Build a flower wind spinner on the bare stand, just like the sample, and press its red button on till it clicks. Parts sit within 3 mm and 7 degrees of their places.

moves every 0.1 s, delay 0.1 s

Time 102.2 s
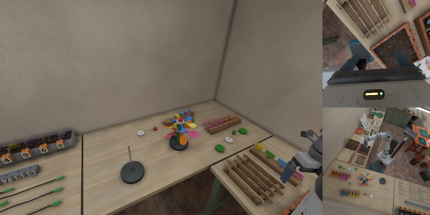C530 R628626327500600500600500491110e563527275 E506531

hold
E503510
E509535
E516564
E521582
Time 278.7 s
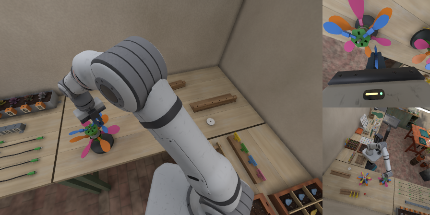C552 R428648332511599491568499573008e488541294 E511553

hold
hold
hold
hold
R493501495
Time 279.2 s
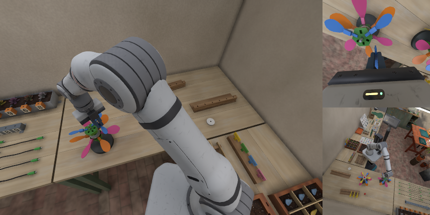C552 R428648331510599491567500574008e488542293 E511553

R487502489501501501500
R483503486
R485504487501501501500
R490508491
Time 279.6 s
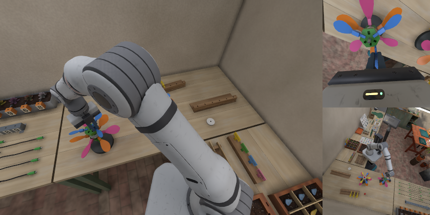C552 R422649326509599492568500574008e486543292 E511553

R495511496
R498510499
R500508500
R500507499
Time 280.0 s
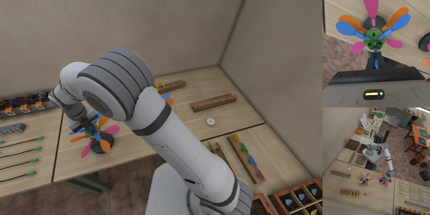C552 R420654325509599492568500573008e483545291 E511553

R500507499
R500506500
R500504500
R501502500
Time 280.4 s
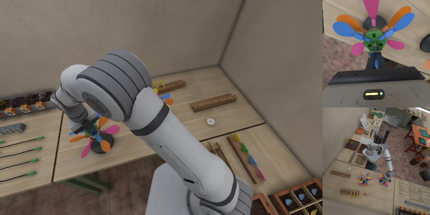C552 R420656324509599492568500573008e482546292 E511553

hold
hold
hold
R500500500500500500512
hold
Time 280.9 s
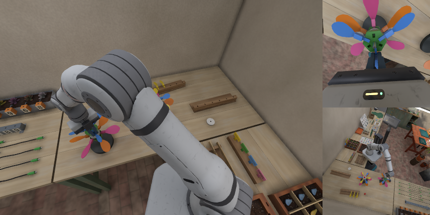C552 R420657324509599492568500573008e482546292 E511553

hold
hold
R500494500
R500486501
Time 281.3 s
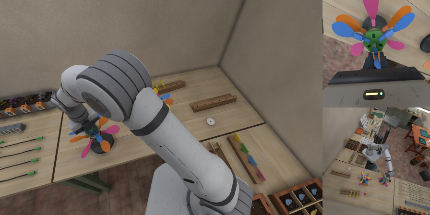C552 R420657324509599492568500573020e482546292 E511553

R505482511500501500506
R513484527501502501500
R519491542501502501500
R523498551501503501500
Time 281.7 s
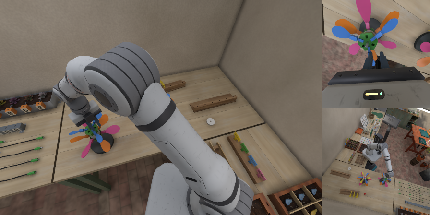C552 R424650332508599493569500572024e485544293 E511553

R525503555502504501500
R527505556502504501500
R527505556502503502500
R526507556502503502500
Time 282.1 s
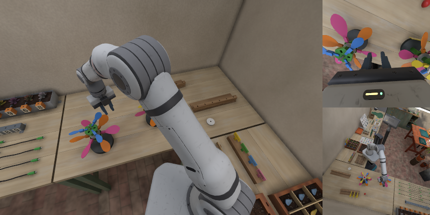C552 R435651356506600494573500568026e490546304 E511553

R525507556502503501500
R526508555502504501500
R527508555502504501500
R528508554502504501500
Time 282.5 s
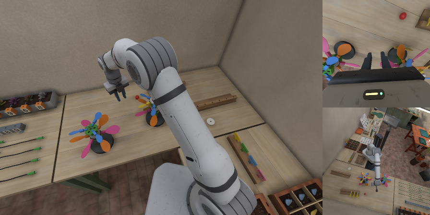C552 R446654380503600496577500564026e495553317 E511553

R529508553502504501500
R531509552503504502500
R534509550503505502500
R537510548503505501500
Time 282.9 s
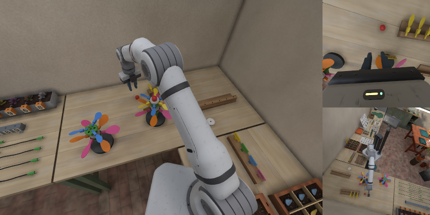C553 R459658404501600499580500560026e500562329 E511553

R539511546503505501500
R542512543503505502500
R546513539503506502500
R548514536504507502500
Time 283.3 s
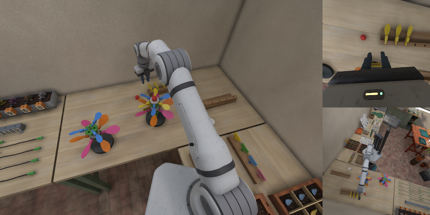C553 R476663423498600502585500553026e509572340 E511553

R548516533504507501500
R547519531504506501500
R541524526503505501500
R531527520502504501500
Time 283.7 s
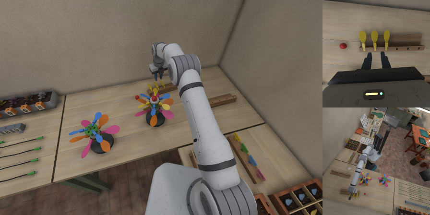C553 R496671438497600507590500545026e519581348 E511553

R518526512502502501500
R508521506
R502512502501501500500
R501505500
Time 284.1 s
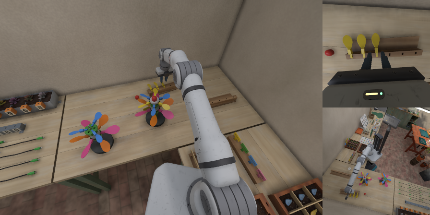C552 R503681443496599509591500542026e524590352 E511553

R500501499
hold
hold
hold
R499510500500501500500
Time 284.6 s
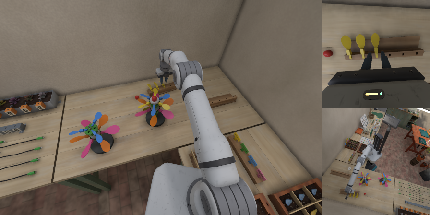C553 R503682442496599510591500541026e524591352 E511553

R498521501500502500500
R499525501
R500520500
R500510499
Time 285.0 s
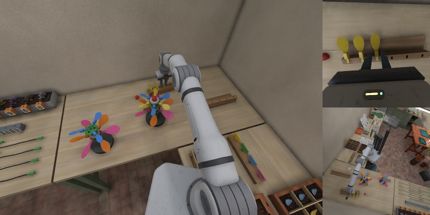C553 R503689443496599510592500540026e524596353 E511553

hold
R500501500
hold
hold
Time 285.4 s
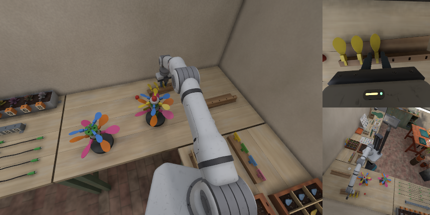C553 R503692443496599510592500540026e524598353 E511553

hold
R500499500500500500482
hold
hold
hold
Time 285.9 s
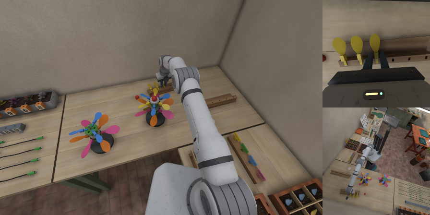C553 R503692443496599510592500540015e524598353 E511553

hold
hold
R500495499
R500487499500500500497
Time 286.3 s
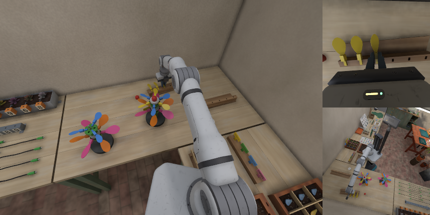C553 R503692443496599510592500540009e524598353 E511553

R496477496500502500500
R491468491500505500500
R481464482500511500500
R469466471500518500500
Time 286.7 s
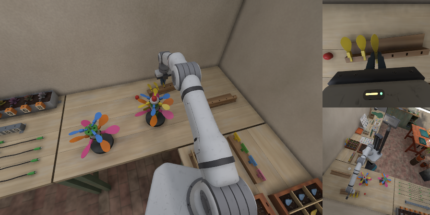C553 R501683441496599510593500537008e523590351 E511553

R461470462500523499500
R458475459499525499500
R457480458499526500500
R458483456500526500500
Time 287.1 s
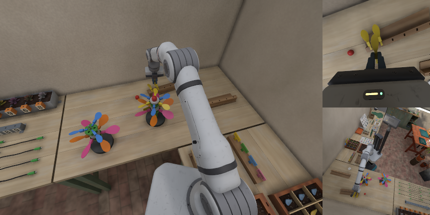C552 R486670426500599511600499506008e514571342 E511553

R458483454500525500500
R459484453500524500500
R462485452500523500500
R463485451499523500500
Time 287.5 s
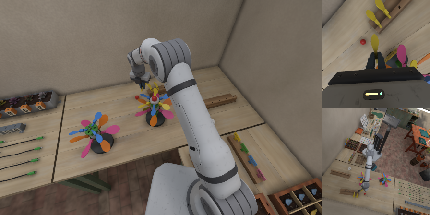C552 R468663406504599511595499469008e505559330 E511553

R464485449499522500500
R465487448500521500500
R466487447500521500500
R468487446499520500500
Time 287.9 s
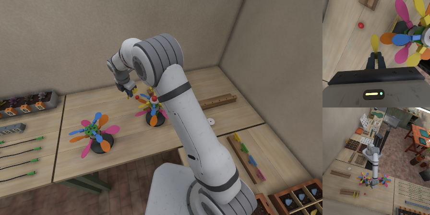C552 R453657384507599509580500440008e497551317 E511553

R469487446499520500500
R469488446500519500500
R468489446500519500500
R469491446500519500500
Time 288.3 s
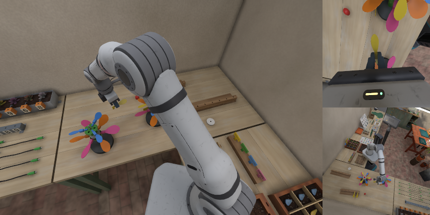C552 R439651361510599507559500419008e492545304 E511553

R471494451499518500500
R475498457499515500500
R481503469500511500500
R489507481500507500500
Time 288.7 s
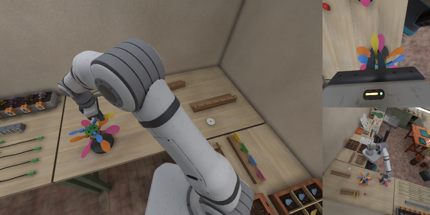C552 R427649339511599504536500407008e487543294 E511553

R495508491499504500500
hold
hold
hold
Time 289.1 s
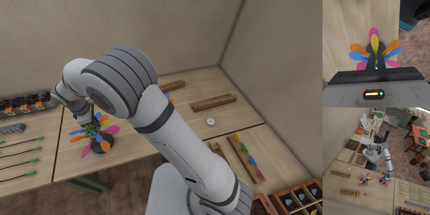C553 R424651334512599503529499404008e484544292 E511553

hold
R500500500
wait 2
R498503501
R496505502
R497507502
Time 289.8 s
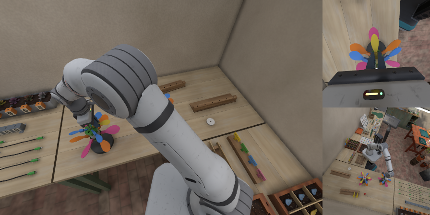C552 R423652334512599503529499404008e484544293 E511553

R499507501
R501507500
R501507500
R500506500
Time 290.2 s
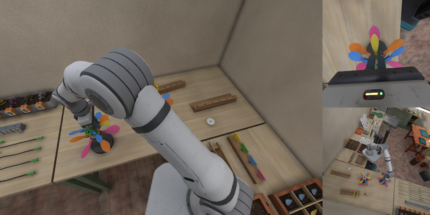C552 R422655334512599503529499404008e482546293 E511553

R500504500
hold
hold
R500500500
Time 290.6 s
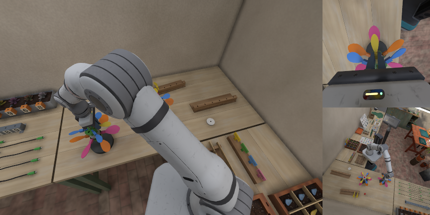C552 R423657334512599503529499404008e482547294 E511553

hold
R500500500500499500512
hold
hold
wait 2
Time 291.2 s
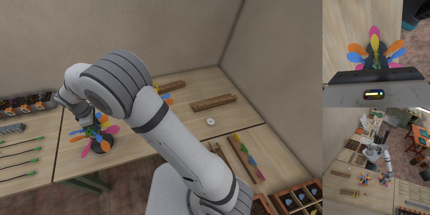C552 R423657334512599503530499405020e482547294 E511553

hold
R500498500
R500491500
R501482502500499500506
R507477512500496501500
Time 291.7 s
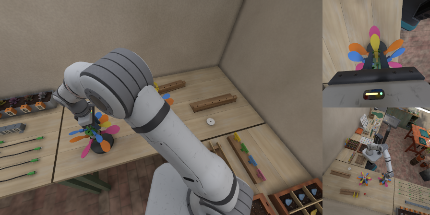C552 R423654334512599503530499405020e483546293 E511553

R514478526500491501500
R521486540500486501500
R525496549500482500500
R527503552500480500500
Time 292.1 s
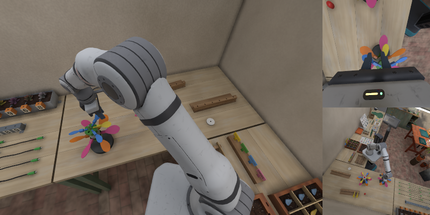C552 R429647347510599504545500411026e488543296 E511553

R527507553500480501500
R528509552500481501500
R527510552500481501500
R528512551499480501500
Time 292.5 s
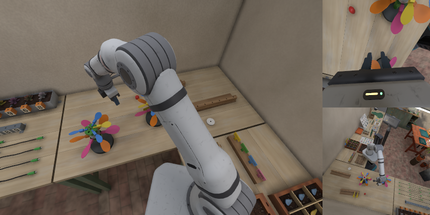C552 R441650370507600506569500428026e493546307 E511553

R529512551499479501500
R530512550500479500500
R531513548500478500500
R532513547500477501500
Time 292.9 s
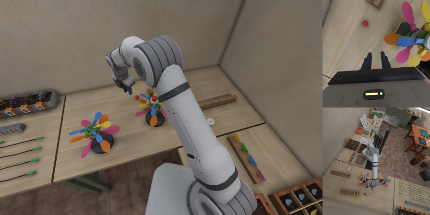C552 R453655392504600506588499453026e498553320 E511553

R534514547500476501500
R536514545499475500500
R537515543499475500500
R538516542499474500500
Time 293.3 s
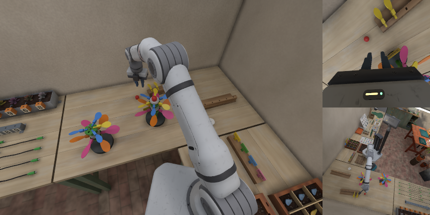C552 R468661413501600505599499487026e505563332 E511553

R539518540499473500500
R537521538500474500500
R535525534500476500500
R527527527500481500500
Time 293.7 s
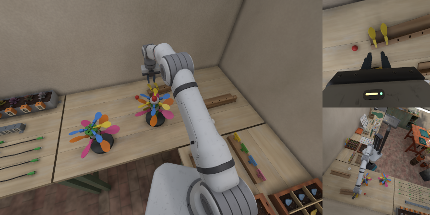C553 R484670430499600504597500525026e513577344 E511553

R518528519500487500500
R509523509500493500500
R504516503
R501508501
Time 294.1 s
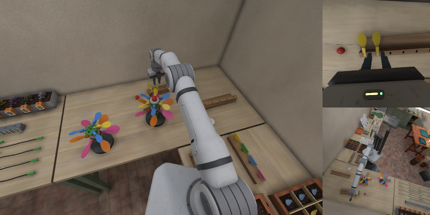C553 R491681437499600503591500541026e517592350 E511553

hold
hold
hold
hold
hold
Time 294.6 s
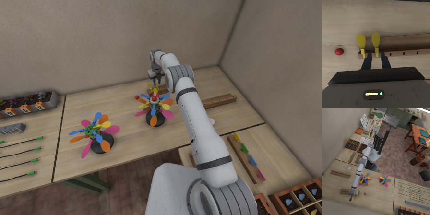C552 R491682437499600503591500541026e517594351 E511553

R501510500
R501519501500501500500
R501523501
R500519501
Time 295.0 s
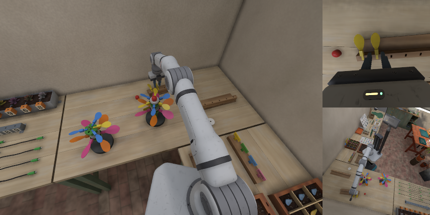C553 R492688437499600503591500540026e517597351 E511553

R500510500
hold
hold
hold
hold
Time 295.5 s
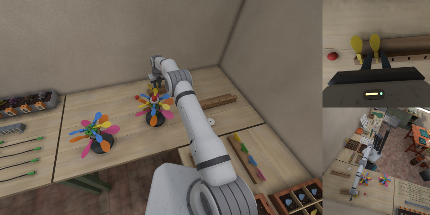C553 R492691437499600503591500540026e517600352 E511553

hold
R500500499500500500482
hold
hold
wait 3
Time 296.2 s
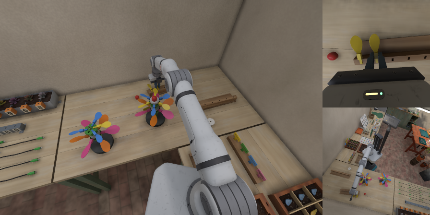C553 R492692437499600503591500540011e517600352 E511553

R500498500
R500491500
R499482499500500500497
R494473493
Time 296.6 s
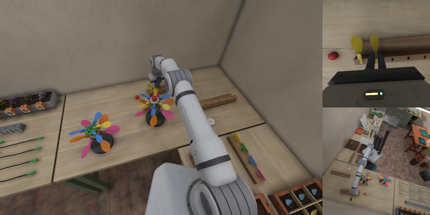C553 R492690437499600503591500540009e517599352 E511553

R487468485500498500500
R477466474500496500500
R468468463500496500500
R462472457500495500500
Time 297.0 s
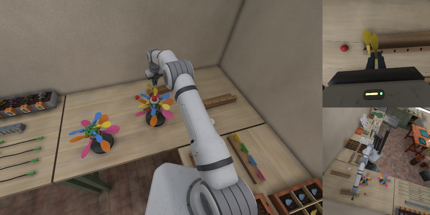C553 R486678431499600503590500543008e514584347 E511553

R460476456500494500500
R460480455500494500500
R460482454500495500500
R459483454499495500500
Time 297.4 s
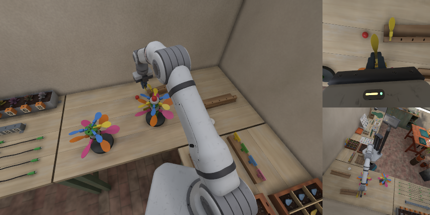C553 R469667412498600504586499550008e506566335 E511553

R459483455499494500500
R460483455500494500500
R460483455500495500500
R459483454500495500500
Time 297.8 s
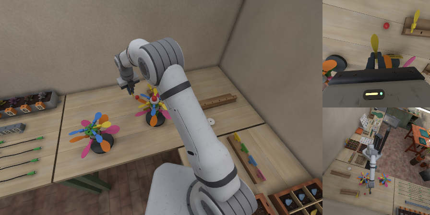C553 R452660392498600504582499557008e499556323 E511553

R459483455499494500500
R460483455499494500500
R460483455500494501500
R459484454500494501500
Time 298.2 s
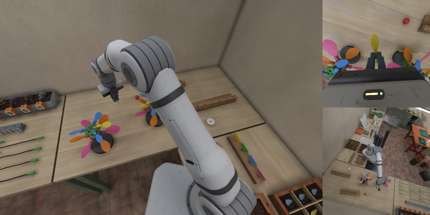C552 R435652372498600504577499564008e492550311 E511553

R459485454500495500500
R459489455500495500500
R460493456500494501500
R466501462499495501500
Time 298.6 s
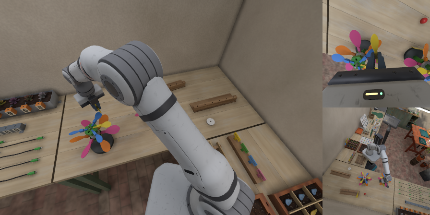C552 R417646352497600504572499570008e486547300 E511553

R473508470499496500500
R484514482
R493515492
R499509498
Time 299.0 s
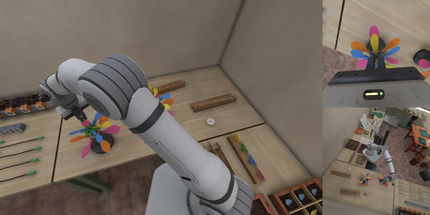C552 R406649339497600503567499574008e479550295 E511553

hold
hold
hold
hold
R502502500500501500500
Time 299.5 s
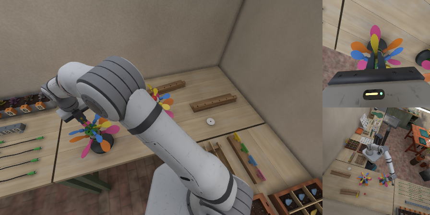C552 R405651338497600503567500574008e478551295 E511553

R504504499501502501500
R503506499
R501506500
R500508500
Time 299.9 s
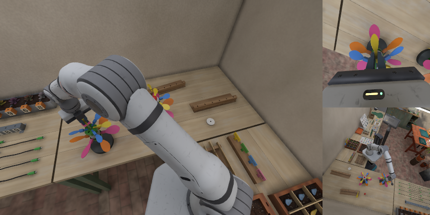C552 R406653338496600504569500573008e479550295 E511553

R500508500
R500506500
R500503500
R500501500
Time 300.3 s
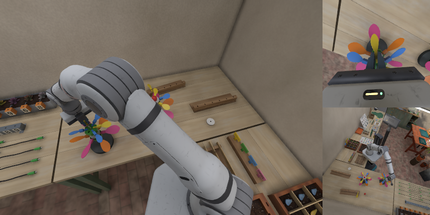C552 R406656338496600504569500573008e478552295 E511553

hold
hold
R500500500500500500512
hold
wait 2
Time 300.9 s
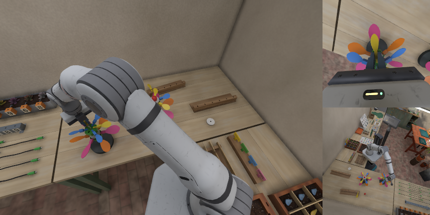C552 R406657338496600504569500573013e478552295 E511553

hold
hold
R500495500
R501486500
R506479507500501500506
